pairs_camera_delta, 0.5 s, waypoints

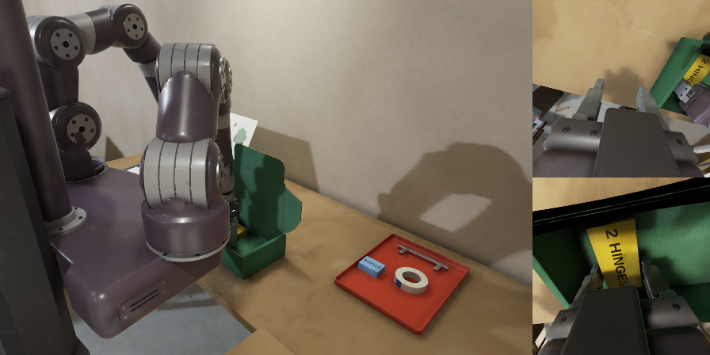R -124 172 1014, -2 91 42, 70 31 -64, 64. L -253 34 1070, -1 91 42, 78 27 -57, 56. Base. Camera 1396, 2 -91 -41

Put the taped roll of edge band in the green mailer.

R: position x=+10 y=-67 z=-43 rotation rx=-0.3 ry=+1.3 rz=+0.8 grip=+3 | L: position x=+0 y=+0 z=+0 rotation rx=+0.1 ry=+0.0 rz=+0.0 | base forward=+0 left=+0 turn_left=+0.0
